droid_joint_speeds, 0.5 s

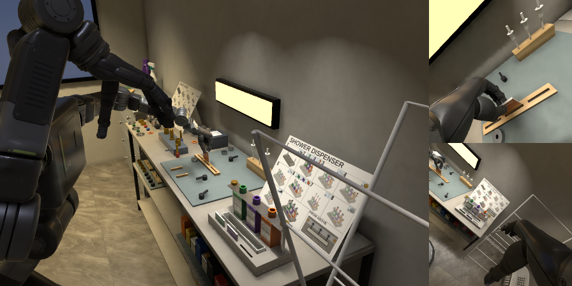R joints 107 67 -38 103 -75 116 -162, 322 -342 549, 0 0 -100, 89 45 0, 96, tips 15 -12 123, 21 106 124, 4 106 125, -13 107 122, -28 104 102. L joints 80 73 -101 72 73 -32 31, 520 580 94, 4 1 -100, -95 -32 -4, 0, tips 15 -39 125, 24 -55 125, 7 -54 126, -9 -41 57, -22 -41 52. Torso joints 306. Base. Camera 410 -915 736, 10 92 -37, 99 -11 -2

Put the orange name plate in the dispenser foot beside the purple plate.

[0.00, 0.00, 0.00, 0.00, 0.00, 0.00, 0.00, 0.00, 0.000, 0.000, 0.000, 0.000, 0.000, 0.000, 0.000, 0.000, 0.000, 0.000, 0.000, 0.000, 0.000, 0.000, 0.000, -0.01, 0.13, 0.09, 0.79, -0.79, -0.46, 1.00, 0.99, 0.000, 0.000, 0.000, 0.000, 0.000, 0.000, 0.000, 0.000, 0.000, -0.001, -0.005, -0.003, 0.000, 0.000, 0.000, 0.000, 0.000, 0.000, 0.000]
